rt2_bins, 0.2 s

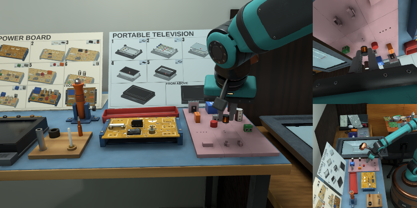R 603 42 50, 46 -19 -87, 38 92 0, 16. Camera 59 294 283, 94 -12 -33, -13 -99 -2

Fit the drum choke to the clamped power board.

0 128 128 128 128 128 128 235
